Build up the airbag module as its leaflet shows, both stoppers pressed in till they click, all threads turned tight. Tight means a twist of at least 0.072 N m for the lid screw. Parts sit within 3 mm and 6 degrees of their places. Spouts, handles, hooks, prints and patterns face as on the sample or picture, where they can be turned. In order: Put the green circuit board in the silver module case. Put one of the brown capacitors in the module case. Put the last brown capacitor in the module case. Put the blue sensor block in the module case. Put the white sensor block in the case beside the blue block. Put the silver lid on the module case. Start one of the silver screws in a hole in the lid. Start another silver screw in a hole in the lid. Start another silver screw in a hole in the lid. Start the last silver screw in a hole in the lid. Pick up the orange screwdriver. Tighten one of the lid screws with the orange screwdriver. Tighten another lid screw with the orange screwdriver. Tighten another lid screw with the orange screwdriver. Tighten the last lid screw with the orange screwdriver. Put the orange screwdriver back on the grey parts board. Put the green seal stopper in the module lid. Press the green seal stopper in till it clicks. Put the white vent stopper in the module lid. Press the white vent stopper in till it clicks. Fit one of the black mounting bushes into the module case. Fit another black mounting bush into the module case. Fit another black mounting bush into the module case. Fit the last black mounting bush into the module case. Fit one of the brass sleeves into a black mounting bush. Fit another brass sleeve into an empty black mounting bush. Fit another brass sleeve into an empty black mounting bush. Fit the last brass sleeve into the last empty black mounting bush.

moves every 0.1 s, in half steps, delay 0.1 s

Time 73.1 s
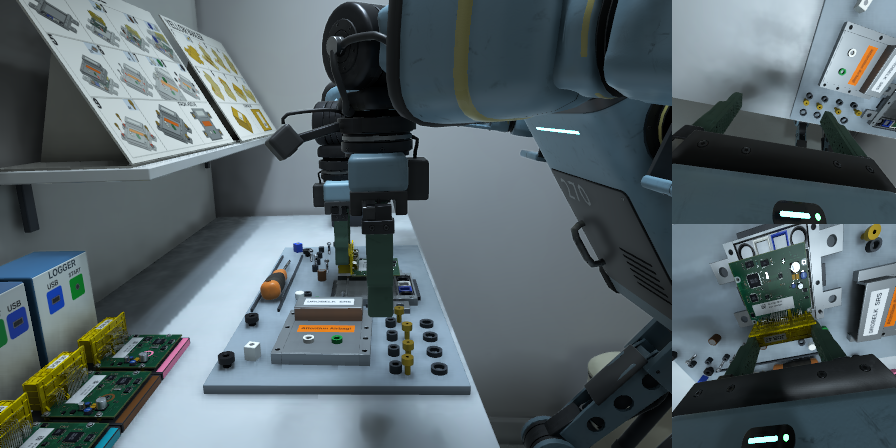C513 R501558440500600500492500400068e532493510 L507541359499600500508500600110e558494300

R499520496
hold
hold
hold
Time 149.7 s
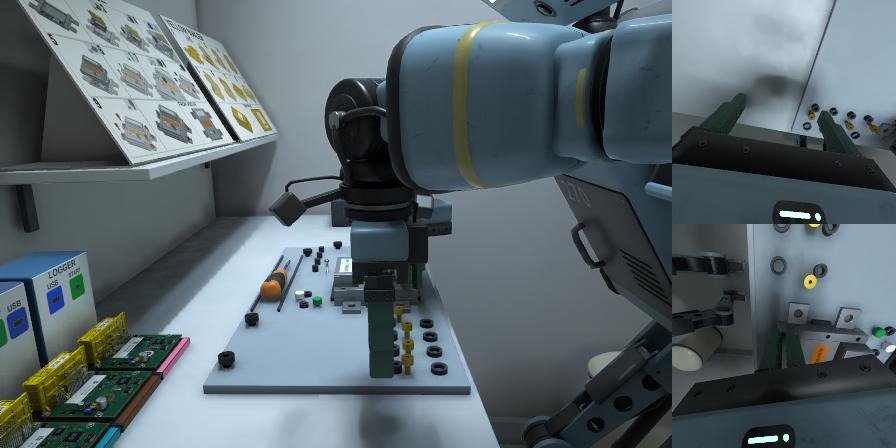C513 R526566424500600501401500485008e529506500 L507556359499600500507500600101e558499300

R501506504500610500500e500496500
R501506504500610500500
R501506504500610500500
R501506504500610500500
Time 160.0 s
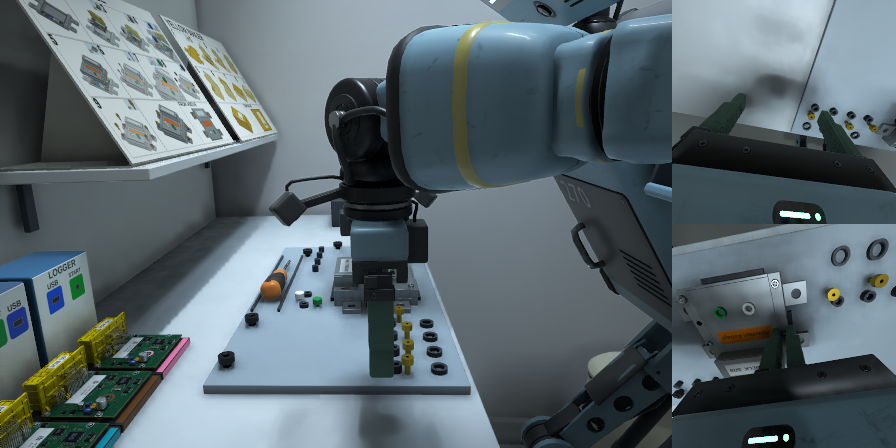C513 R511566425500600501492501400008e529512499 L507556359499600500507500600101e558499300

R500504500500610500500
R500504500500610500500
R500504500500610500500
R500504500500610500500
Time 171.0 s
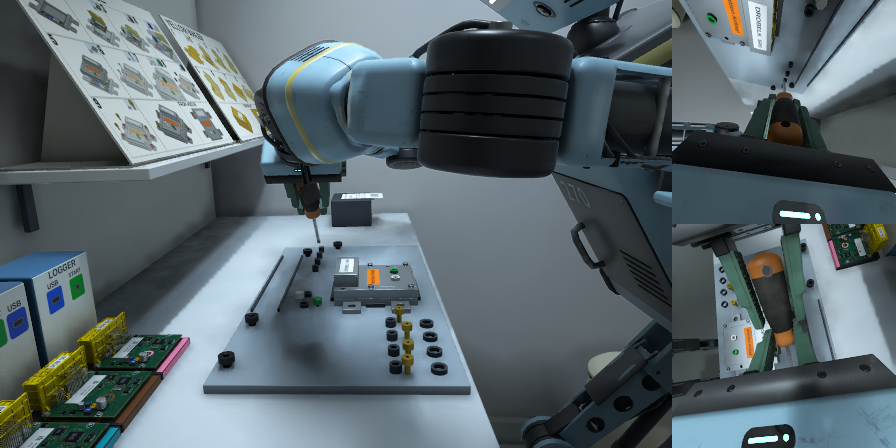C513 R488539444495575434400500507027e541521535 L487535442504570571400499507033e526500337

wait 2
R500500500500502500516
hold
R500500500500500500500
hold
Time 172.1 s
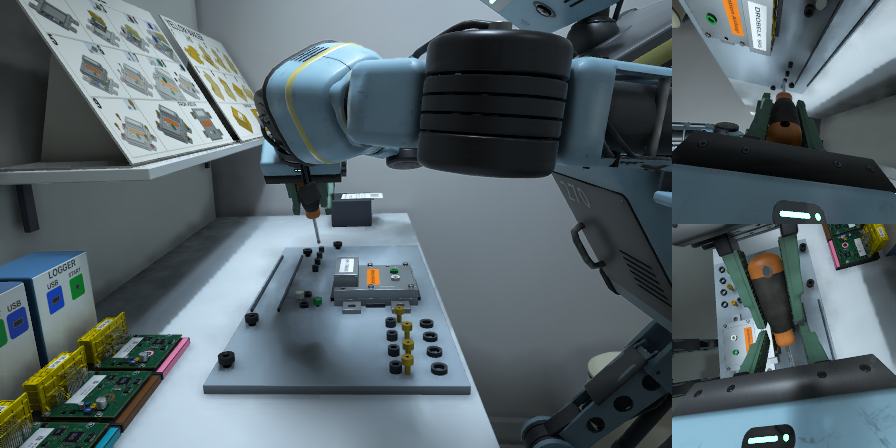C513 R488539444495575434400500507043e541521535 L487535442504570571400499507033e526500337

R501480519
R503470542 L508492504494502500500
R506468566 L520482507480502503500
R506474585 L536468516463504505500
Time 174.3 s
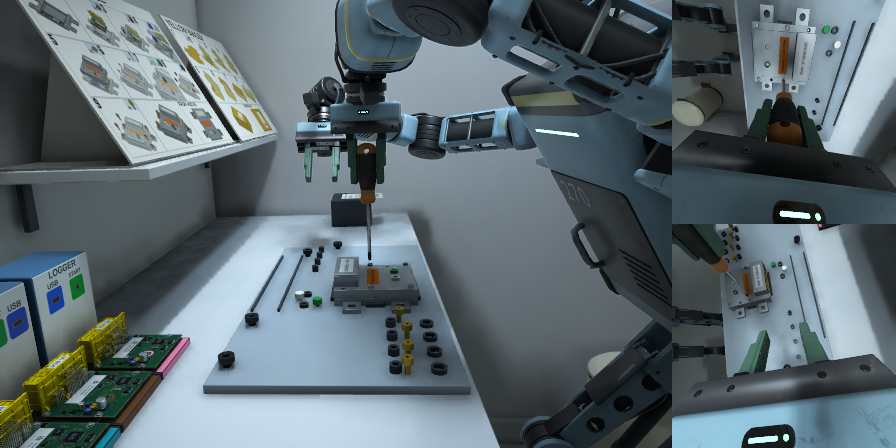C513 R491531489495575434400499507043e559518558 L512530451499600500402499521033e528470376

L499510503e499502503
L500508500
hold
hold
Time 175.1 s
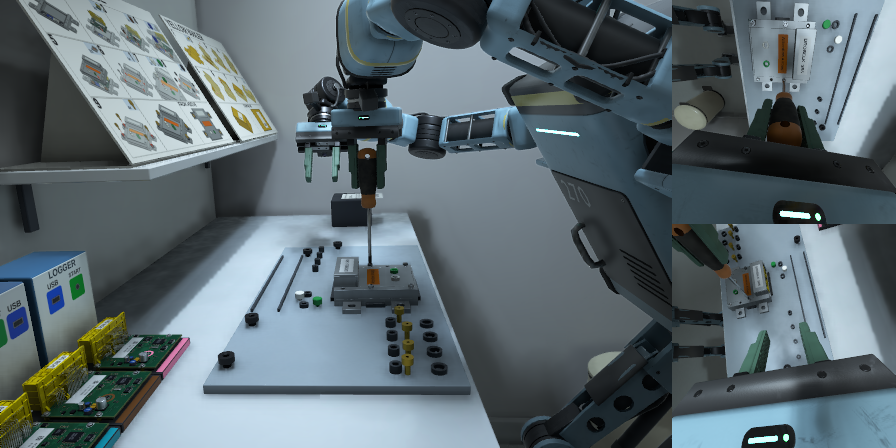C513 R492531489495575434400499507043e559518558 L512531452499600500403499526033e528471376

L499504498500610500500
L499504498500602500500
L499504498500590500500e492518496
L499504498500568500500
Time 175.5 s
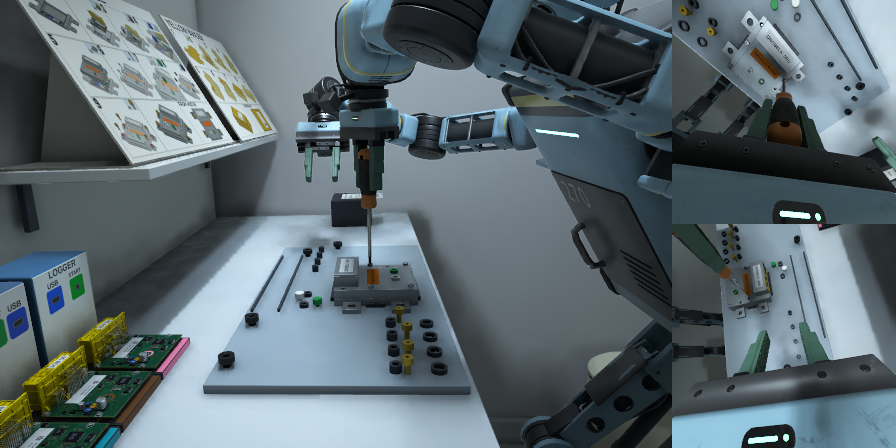C513 R492531489495575434400499507043e559518558 L512532452499600500459499591033e525477375

L500504500500548500500
L500504500500538500500
L500504500500538500500
L500504500500538500500
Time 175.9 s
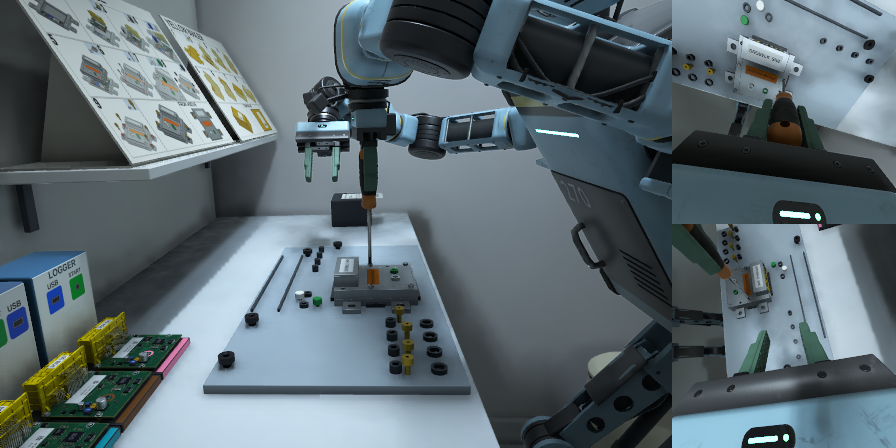C513 R491531489495575434400499507043e559518558 L512532452499600500500500600033e525479375

L499504498500542500500e497506499
L499504498500566500500
L499504498500594500500
L499504498500608500500e494516502
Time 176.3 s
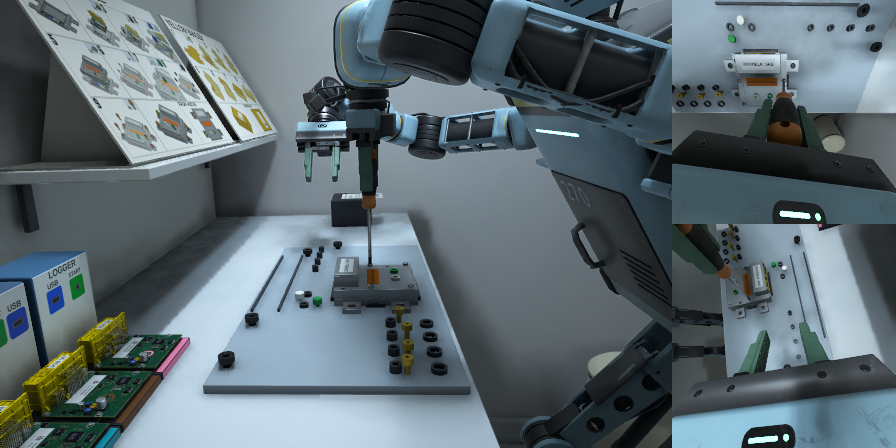C513 R491531489495575434400499507043e559518558 L512532452499600501529500596033e524481375

L497504499500612500500
L497504499500610500500
L497504499500610500500e495516504
L497504499500612500500
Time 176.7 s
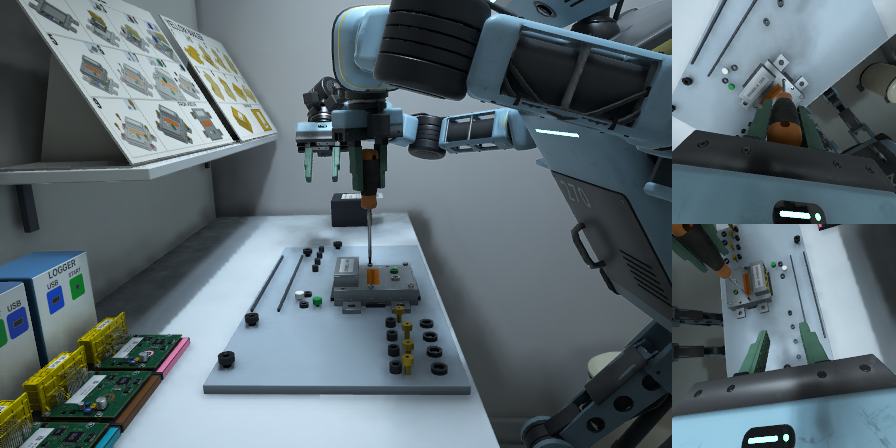C513 R492531489495575434400499507043e559518558 L512532452499600501589500546033e522485375

L497506499500612500500
L497506499500610500500e496514501
L497506499500610500500
L498506501499610503500
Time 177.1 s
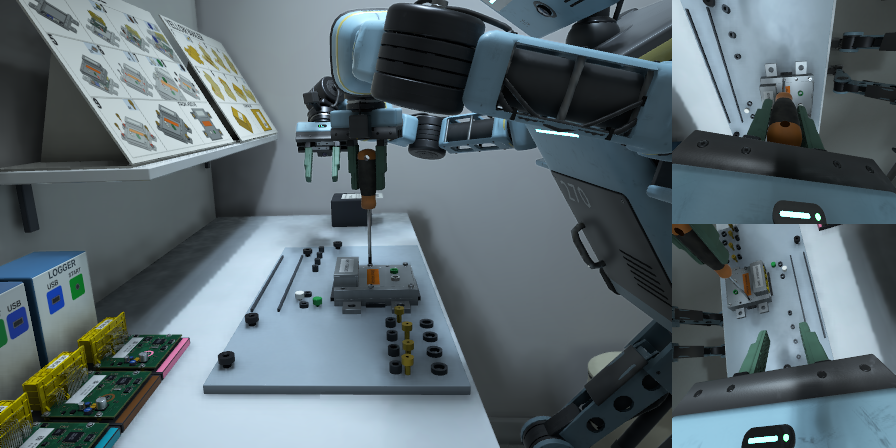C513 R492531489495575434400499507043e559518558 L512532452500600501590501456033e522488375

L498506501499610503500
L498506501500612500500e498512505
L497506499500610500500
L498506501500610500500
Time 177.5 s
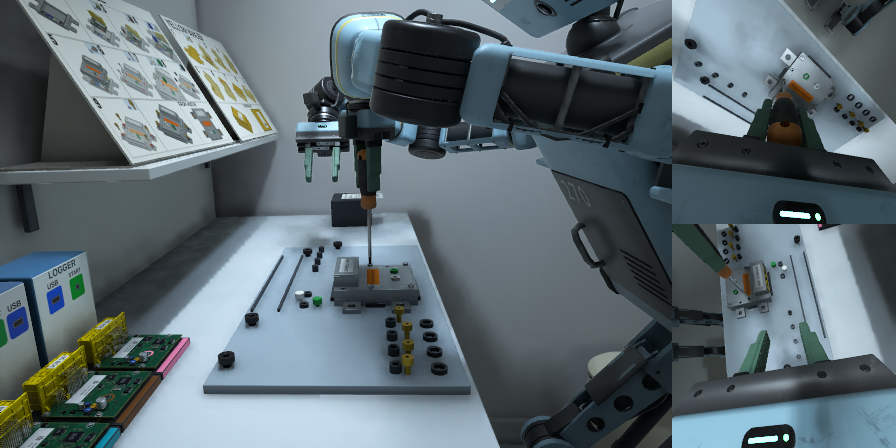C513 R491531489495575434400499507043e559518558 L512532452499600500527501404033e521491375

L498506501500612500500e498512501
L498506501500610500500
L498506501500610500500
L498506501498602501500e499506503
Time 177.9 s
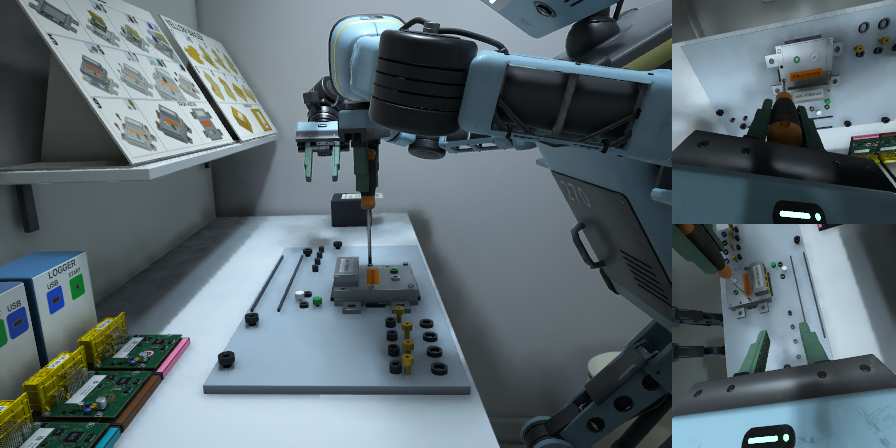C513 R492531489495575434400499507043e559518558 L512532452499600501447500415033e521494376

L500506500500588500500
L499506498501552502500
L499506498500518500500
hold
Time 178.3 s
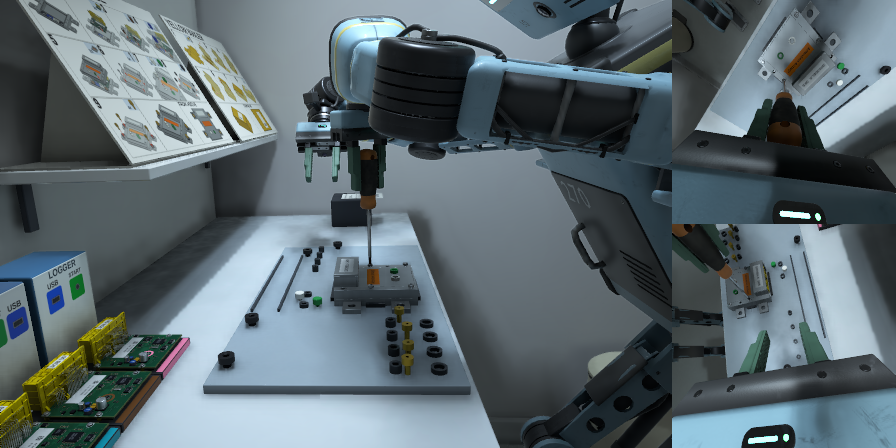C513 R492531489495575434400499507043e559518558 L512532452499600501408499461033e520495376

L498506501498500501500
L498504501498498501500
L497498499498490501500
L499492498500478500500
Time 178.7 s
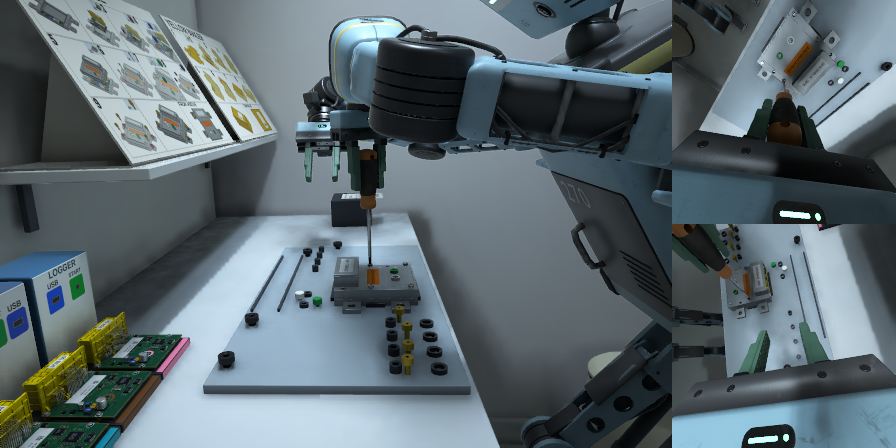C513 R492531489495575434400499507043e559518558 L512532452499600500407500462033e521495377

L499492498501454502500
L499496498499430503500
L499498498500410500500e502486495
L500498500500398500500
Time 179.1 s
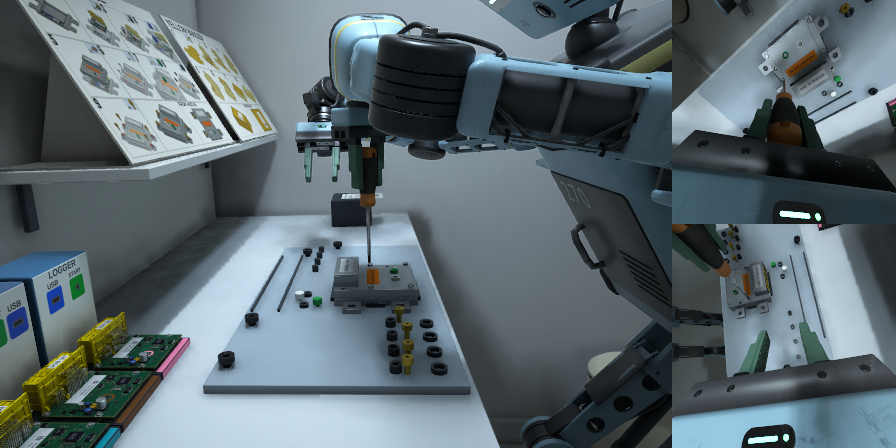C513 R491531489495575434400499507043e559518558 L512531452499600500426499433033e521494377

L499500498500392500500
L502502499500390500500e502488499
L502498499500392500500
L502498499500392500500
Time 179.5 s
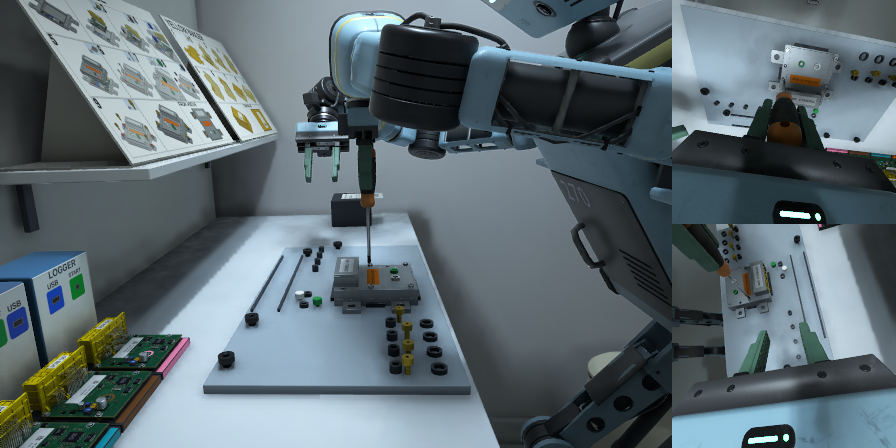C513 R491531489495575434400500507043e559518558 L512531452499600500496500400033e521491376

L500500500500392500500e503488497
L500500500500390500500
L502500499500390500500e504484499
L502498499500392500500
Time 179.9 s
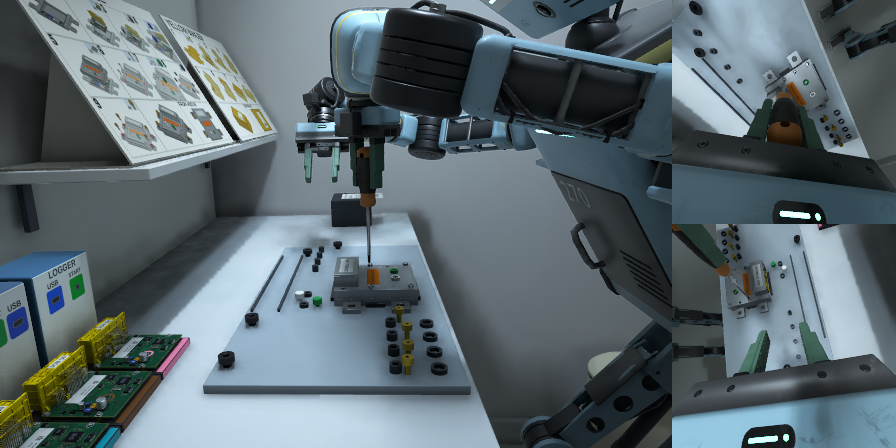C513 R491532489495575434400500507043e559518558 L512531452499600500564501423033e522489375

L502498499500390500500
L501500502500390500500e506480498
L501500502500390500500
L501500502500392500500
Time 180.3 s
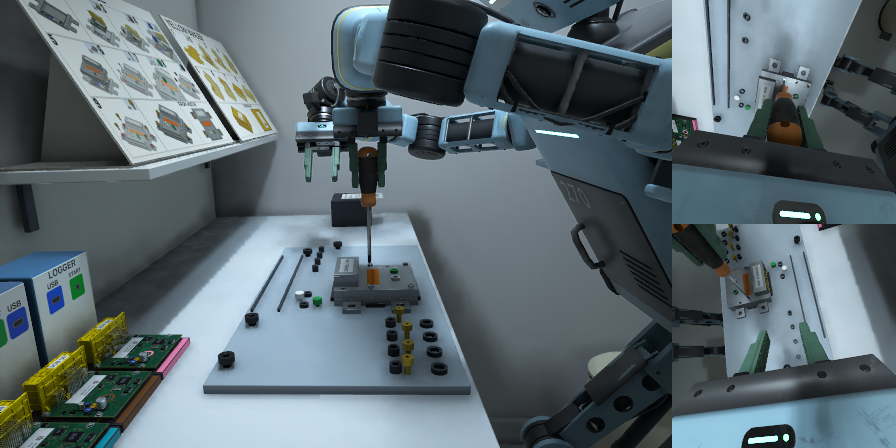C513 R491531489495575434400500507043e559518558 L512531452499600500600501506033e523485375

L503500501500390500500e506482498
L501498502502390499500
L500498500502390499500
L500500500500390500500e508478499
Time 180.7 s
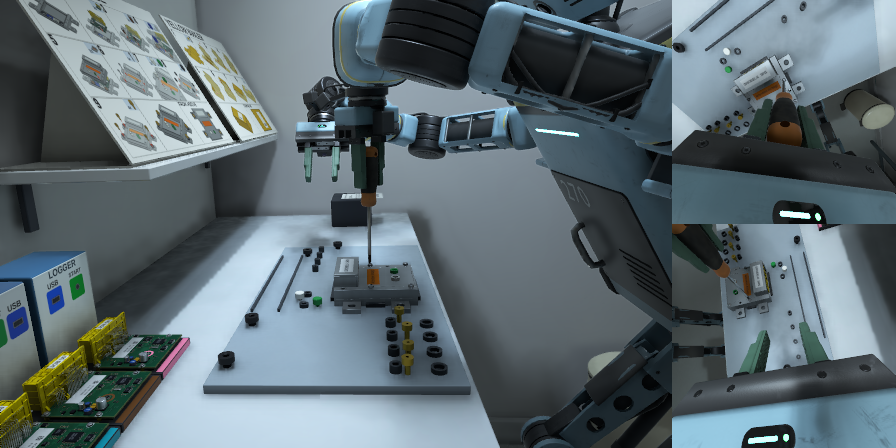C513 R491531489495575434400499507043e559518558 L512531452499600500563500577033e524481375

L501500502500390500500
L501498502500392500500
L498500501500404500500e510476503
L498500501500422500500
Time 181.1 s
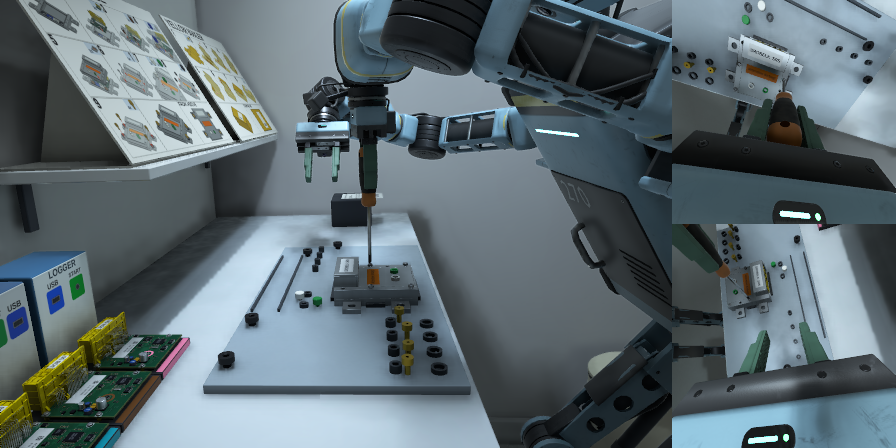C513 R491531489495575434400500507043e559518558 L512531452499600500485500599033e525477375

L500506500500454500500
L500512500
L500510500
hold
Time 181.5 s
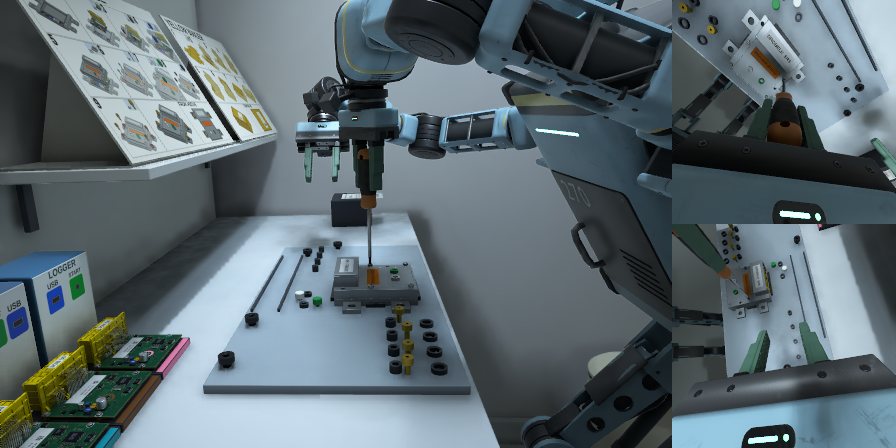C513 R491531489495575434400499507043e559518558 L512532452499600500450499586033e526475376

hold
L500504500500546500500
L499506498500592500500
L499506498500610500500e490524497
L499506498500612500500
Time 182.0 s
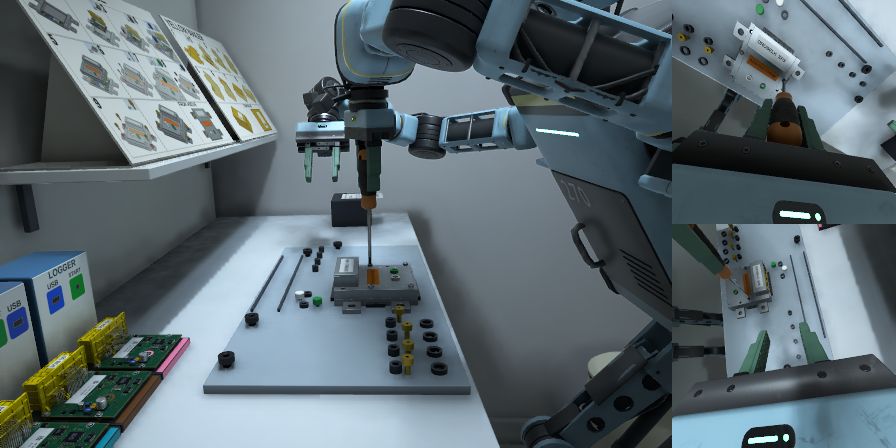C513 R491531489495575434400500507043e559518558 L512532452499600500480500598033e525477375

L499506498500604500500
L499506498500598500500e493520498
L499506498500602500500
L499506498500608500500e495516498
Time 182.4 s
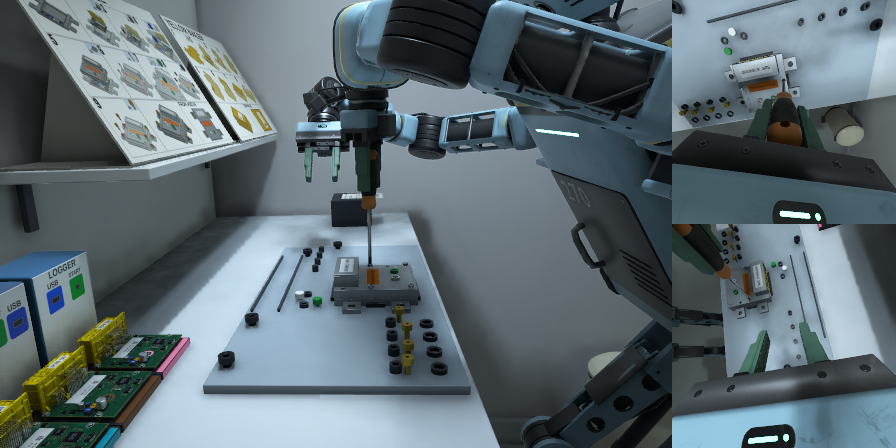C513 R491531489495575434400499507043e559518558 L512532452499600500555500584033e524482375

L497506499500610500500
L497506499500612500500
L497506499500612500500e495520498
L497506499500612500500
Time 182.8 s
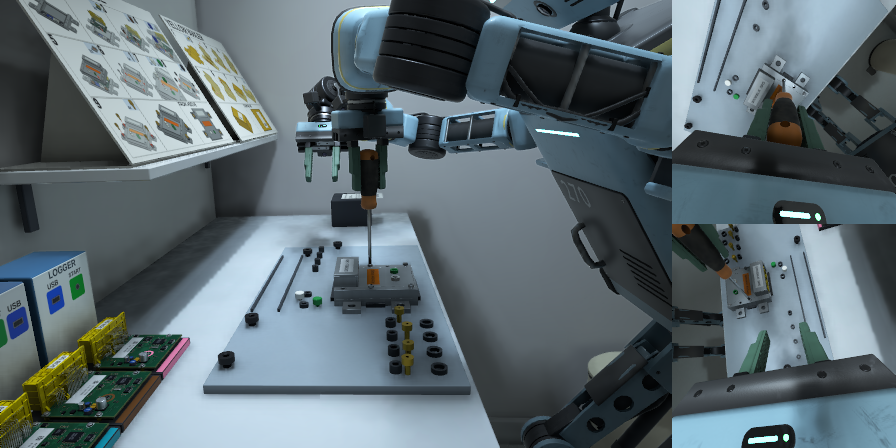C513 R492531489495575434400499507043e559518558 L512532452499600500599501517033e522486375

L497506499500612500500
L497506499501606502500e496514501
L497506499501580502500
L498506501498552501500
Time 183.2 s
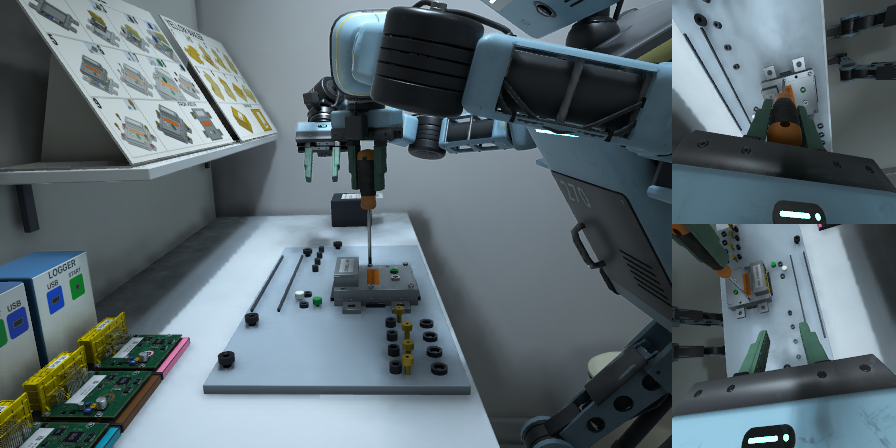C513 R491531489495575434400499507043e559518558 L512532451499600501580501439033e522489375

L498506501498540501500
L497506499500540500500
L497506499500538500500
L497506499501542502500e499502503
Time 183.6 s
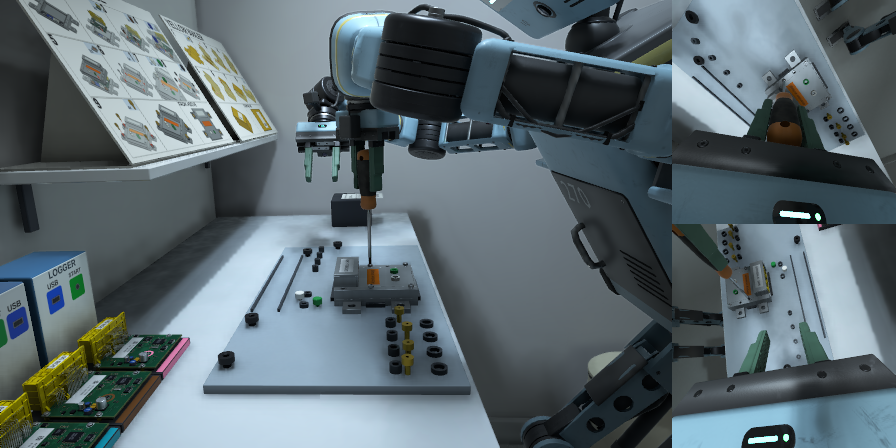C513 R492531489495575434400499507043e559518558 L512532452499600500558500418033e521490375

L498506501501568502500
L498506501501596502500
L498506501498610501500e499510503
L498506501498612501500
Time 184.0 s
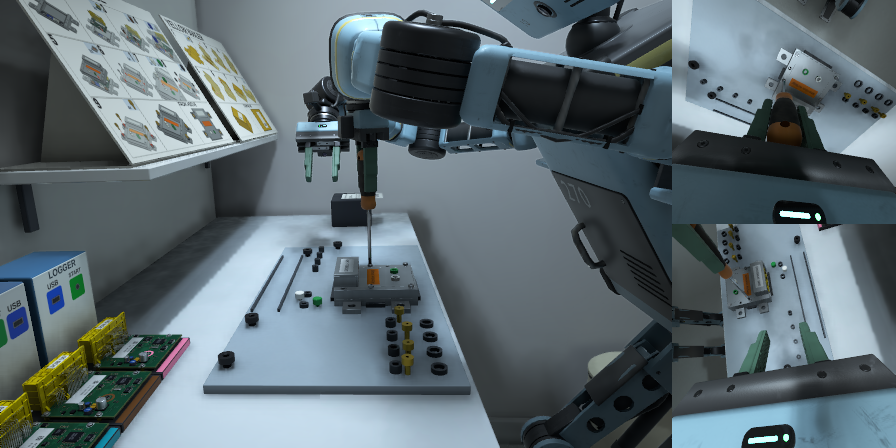C513 R492531489495575434400499507043e559518558 L512532452499600501508501400033e521492375

L498506501500612500500
L498506501500610500500e498512501
L498506501500604500500
L500506500501590502500
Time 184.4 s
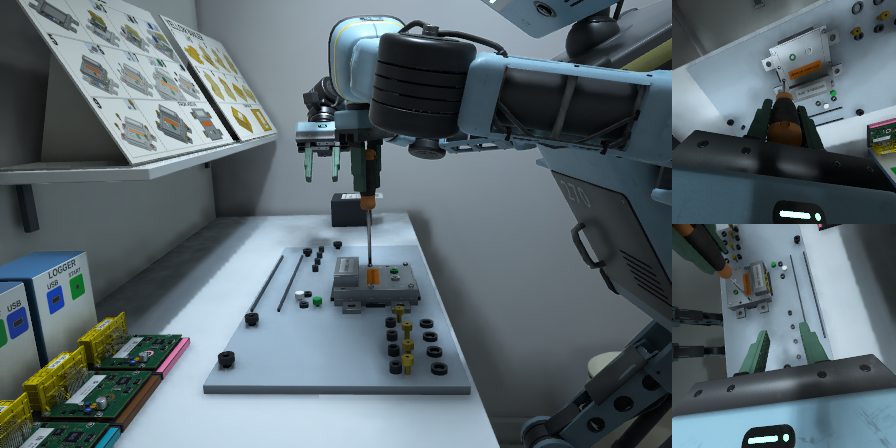C513 R492531489495575434400499507043e559518558 L512532452500600500432500427033e521494376

L499506498501554502500
L497506499500520500500
hold
hold
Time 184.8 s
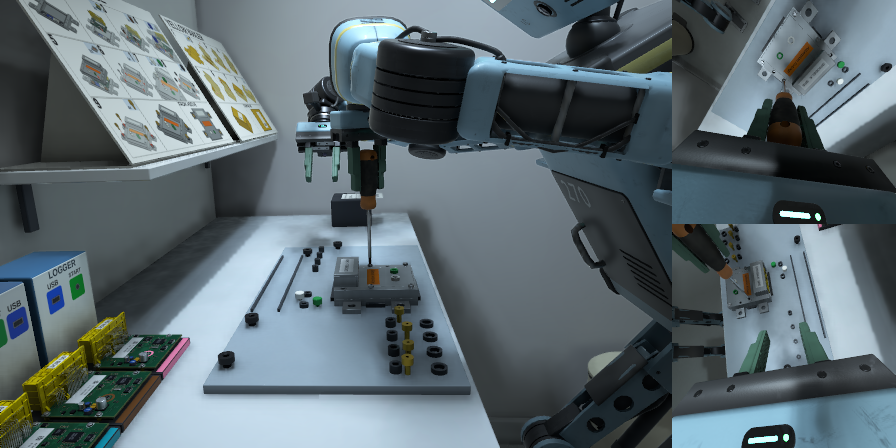C513 R492531489495575434400499507043e559518558 L512532452500600501408500462033e520495377

L499500498499492503500
L499494498499478503500
L497492499500454500500e501486497
L497494499500432500500e503486497
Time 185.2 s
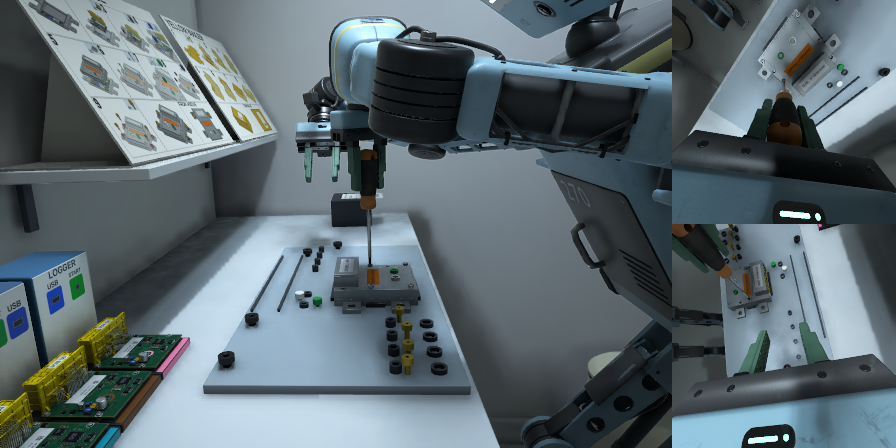C513 R491531489495575434400500507043e559518558 L512532452499600500411499455033e520495377

L499498498500412500500
L501500497498396501500e502490499
L502498499500392500500
L502500499500392500500e503484497
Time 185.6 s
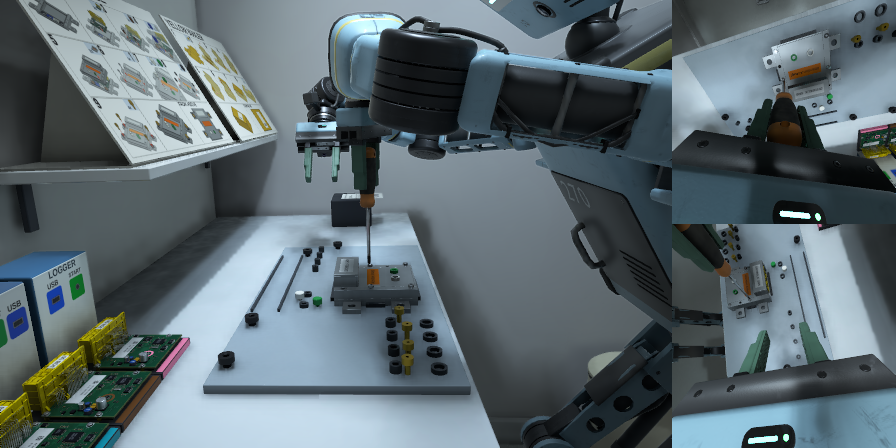C513 R491531489495575434400499507043e559518558 L511531452499600500456499410033e521492376

L500500500500390500500
L500498500500390500500
L502500499500392500500e503486497
L502500499500392500500
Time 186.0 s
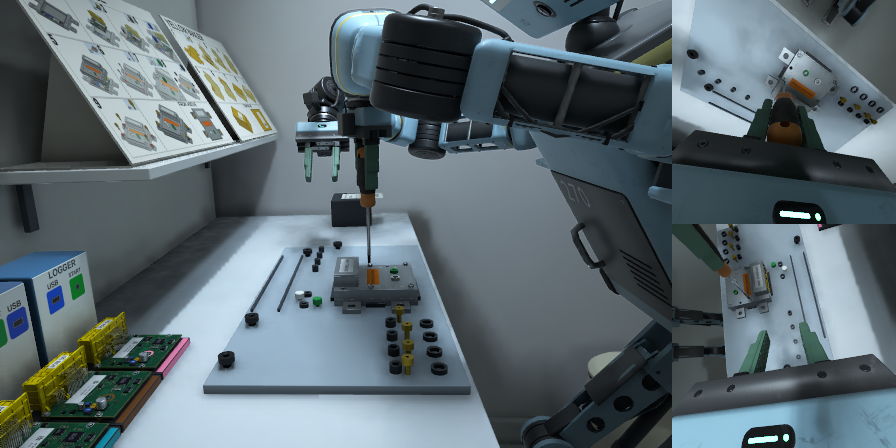C513 R491531489495575434400499507043e559518558 L512531452499600500537501407033e521490375

L502500499500390500500
L502500499500390500500e503488497
L500500500500390500500
L501498502500390500500e506478500
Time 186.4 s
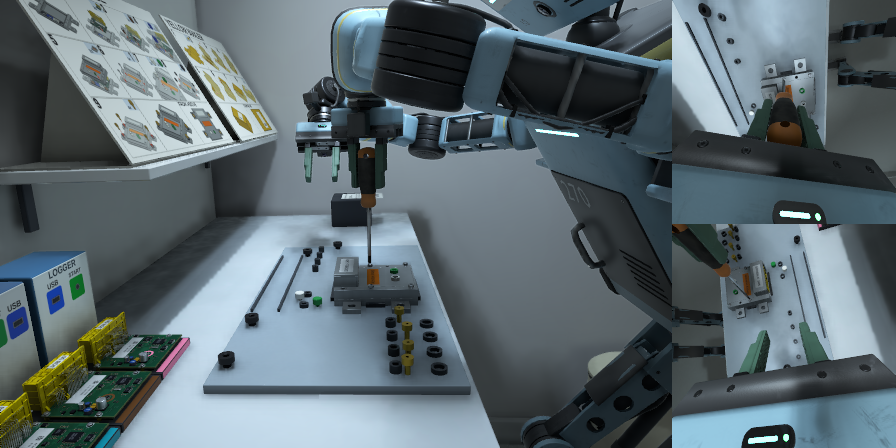C513 R491531489495575434400500507043e559518558 L512531451499600500594501465033e522487375

L501498502500390500500
L501498502500390500500
L501500502502390499500e506482498
L501500502502392499500
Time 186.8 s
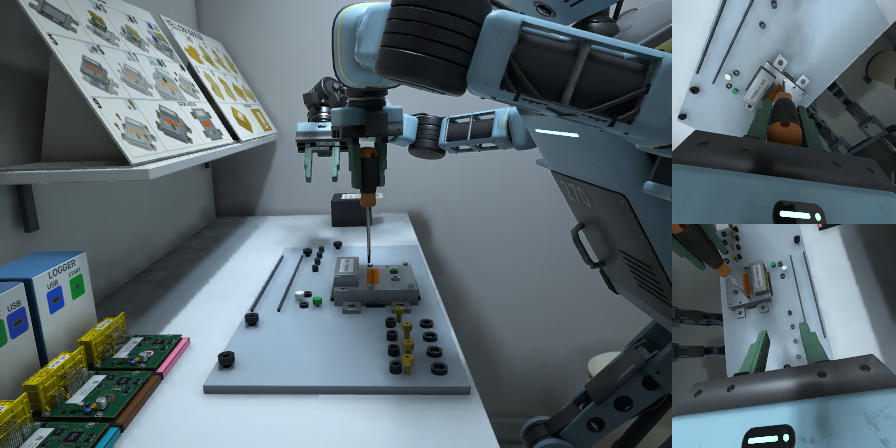C513 R491531489495575434400500507043e559518558 L512531452499600500589501546033e523483375

L500500500500390500500
L500500500500390500500e508478504
L500500500500390500500
L501498502500394500500e510476503
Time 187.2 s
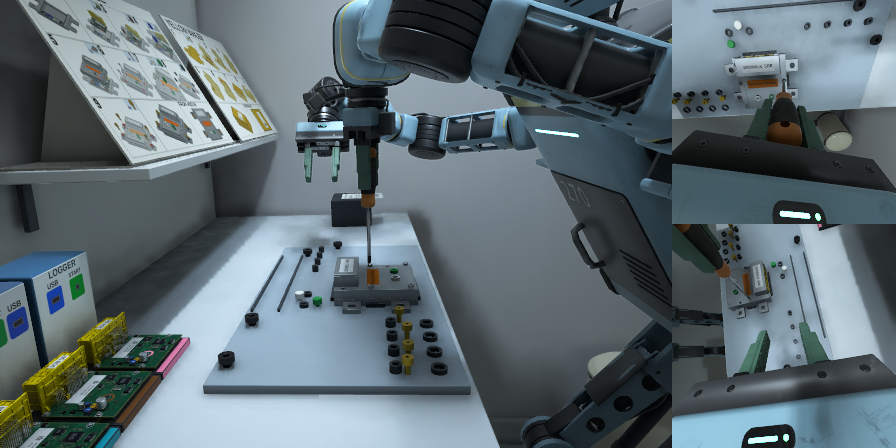C513 R491531489495575434400500507043e559518558 L512531452499600500536500593033e525479375

L501498502500404500500
L500500500500422500500
L500506500500454500500
L500512500500484500500
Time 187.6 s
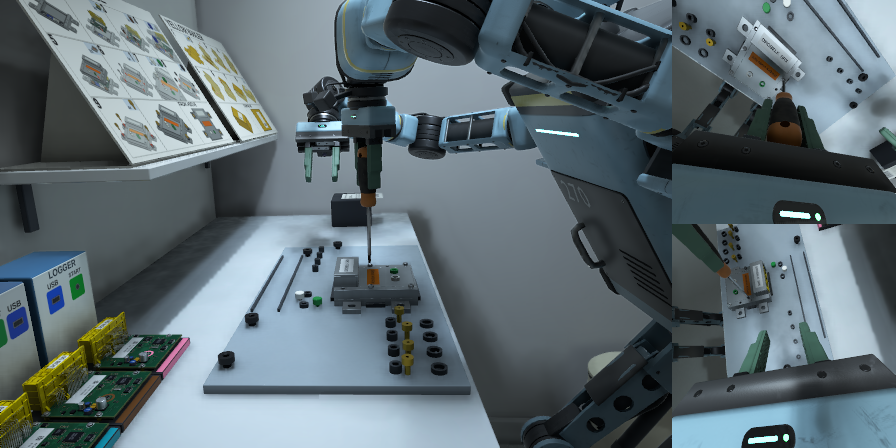C513 R491531489495575434400499507043e559518558 L512531452499600500456500590033e526475376

L500510500
hold
hold
L499506498500546500500e497506499
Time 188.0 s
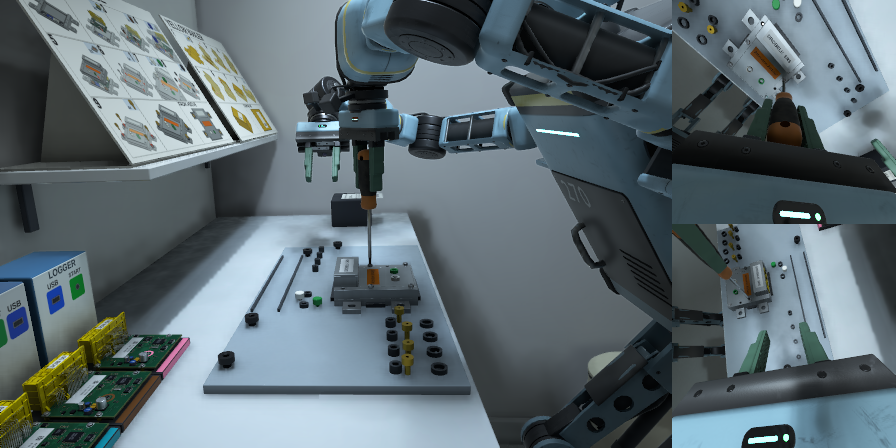C513 R492531489495575434400499507043e559518558 L512532452499600500449499586033e526475376

L499506498500594500500
L499506498500610500500
L499506498500610500500e491522499
L499506498500602500500
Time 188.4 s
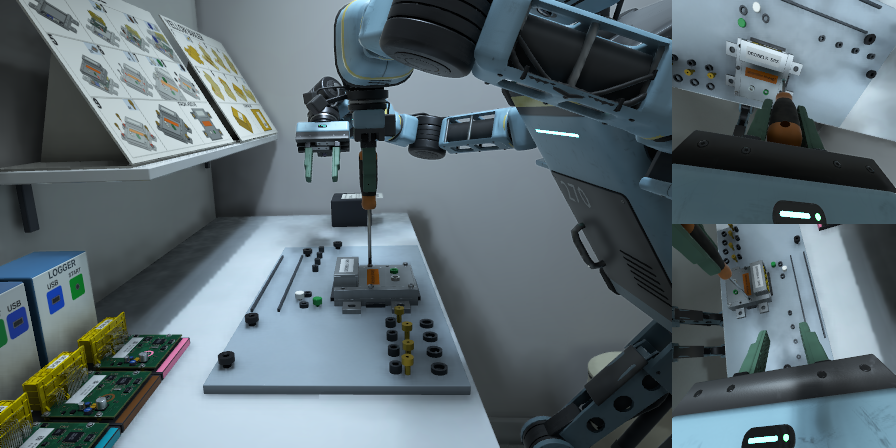C513 R491531489495575434400499507043e559518558 L512532452499600500511500599033e525478375

L499506498500598500500
L497506499500600500500e493520498
L497506499500608500500
L499506498500612500500
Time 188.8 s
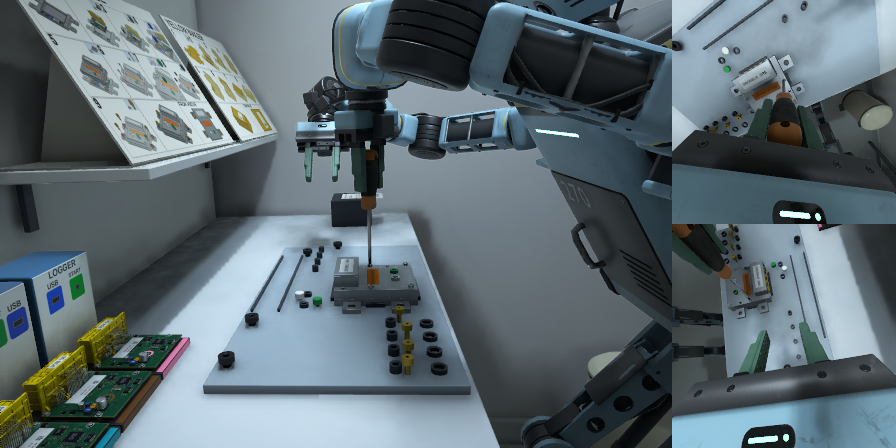C513 R492531489495575434400499507043e559518558 L512532452499600500570500572033e523482375

L497506499500612500500e495518498
L497506499500612500500
L497506499500612500500
L497506499501610502500e496516500
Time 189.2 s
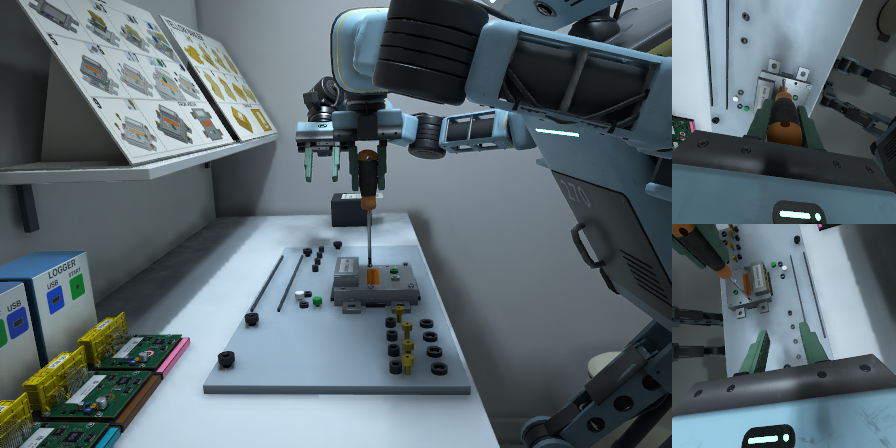C513 R492531489495575434400499507043e559518558 L512532452500600500600500496033e522486375

L497506499500610500500
L497506499500612500500
L498506501501612502500e497514503
L498506501501612502500
